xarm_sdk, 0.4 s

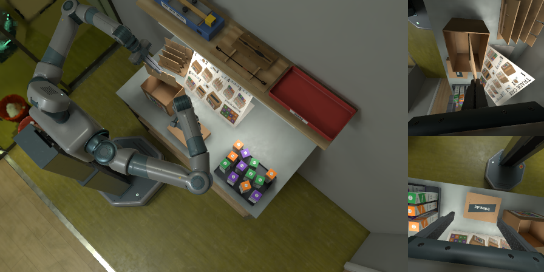R 443 -362 258, 0 0 -100, 0 100 0, 128. L 547 -61 306, 13 -60 -79, 97 24 -3, 2. Base. Camera 181 -809 1723, 17 22 -96, 67 -74 -5
right.set_servo_cartesian([443.5, -361.6, 258.2, -180.0, -0.1, 180.0])
right.set_gripper_position(850)
left.set_servo_cartesian([546.6, -61.0, 305.6, -178.1, 37.8, 105.2])
left.set_gripper_position(14)
base.move(0.0, 0.0, 0.0)

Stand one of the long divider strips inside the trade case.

right.set_servo_cartesian([443.3, -360.8, 258.6, -180.0, -0.1, 180.0])
left.set_servo_cartesian([542.7, -72.3, 295.6, -178.1, 38.1, 105.2])
left.set_gripper_position(0)
